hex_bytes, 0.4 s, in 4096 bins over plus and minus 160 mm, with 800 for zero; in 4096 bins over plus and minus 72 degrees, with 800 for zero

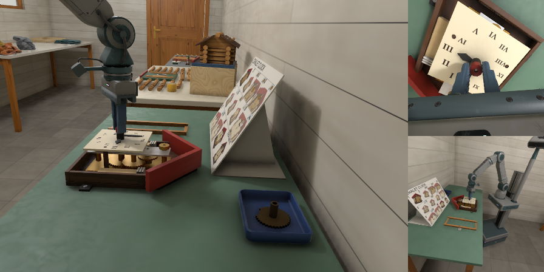R -201 253 729, -1 100 0, -57 -1 82, 19. Base. Camera 1186, 2 35 94, 100 -5 0

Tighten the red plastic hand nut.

80180280F8037F8D42FEF800800800
